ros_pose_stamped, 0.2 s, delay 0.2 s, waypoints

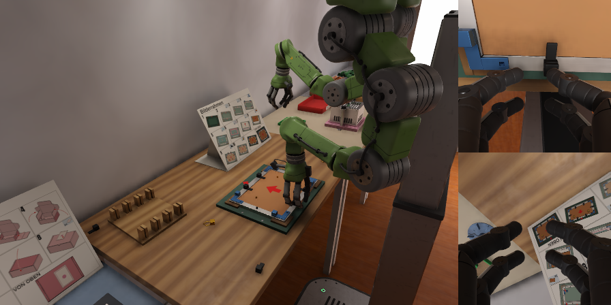R 517 -333 235, 12 -11 -99, 58 81 -1, 24, tips 18 -20 147, 18 20 147, -18 20 146, -18 -20 146. L 214 104 62, -12 0 -99, 1 -100 0, 23, tips 19 20 147, 18 -20 147, -18 -20 146, -18 20 146. Base. Camera -106 913 668, 54 -72 -44, -81 -58 -3
right_pose: {position: {x: 0.5171, y: -0.3333, z: 0.2352}, orientation: {x: 0.304, y: 0.949, z: -0.032, w: 0.076}}
right_gripper: {position: 0.0243}
right_thumb: {thumb_x: 0.0182, thumb_y: -0.0203, thumb_z: 0.1467}
right_index: {index_x: 0.0184, index_y: 0.0200, index_z: 0.1469}
right_middle: {middle_x: -0.0184, middle_y: 0.0197, middle_z: 0.1465}
right_ring: {ring_x: -0.0184, ring_y: -0.0197, ring_z: 0.1464}
left_pose: {position: {x: 0.2135, y: 0.1040, z: 0.0618}, orientation: {x: 0.998, y: 0.006, z: -0.059, w: 0.000}}
left_gripper: {position: 0.0233}
left_thumb: {thumb_x: 0.0187, thumb_y: 0.0197, thumb_z: 0.1467}
left_index: {index_x: 0.0184, index_y: -0.0196, index_z: 0.1470}
left_middle: {middle_x: -0.0184, middle_y: -0.0196, middle_z: 0.1464}
left_ring: {ring_x: -0.0184, ring_y: 0.0197, ring_z: 0.1462}
base: {forward: 0.0000, left: 0.0000, turn_left: 0.000}

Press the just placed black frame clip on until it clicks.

right_pose: {position: {x: 0.5170, y: -0.3332, z: 0.2356}, orientation: {x: 0.304, y: 0.949, z: -0.031, w: 0.074}}
right_gripper: {position: 0.0241}
right_thumb: {thumb_x: 0.0182, thumb_y: -0.0208, thumb_z: 0.1468}
right_index: {index_x: 0.0184, index_y: 0.0206, index_z: 0.1466}
right_middle: {middle_x: -0.0184, middle_y: 0.0194, middle_z: 0.1465}
right_ring: {ring_x: -0.0184, ring_y: -0.0192, ring_z: 0.1465}
left_pose: {position: {x: 0.2112, y: 0.1072, z: 0.0498}, orientation: {x: 0.998, y: 0.011, z: -0.061, w: -0.002}}
left_thumb: {thumb_x: 0.0187, thumb_y: 0.0191, thumb_z: 0.1467}
left_index: {index_x: 0.0184, index_y: -0.0194, index_z: 0.1470}
left_middle: {middle_x: -0.0184, middle_y: -0.0192, middle_z: 0.1464}
left_ring: {ring_x: -0.0184, ring_y: 0.0198, ring_z: 0.1462}
base: {forward: -0.0001, left: -0.0001, turn_left: -0.001}
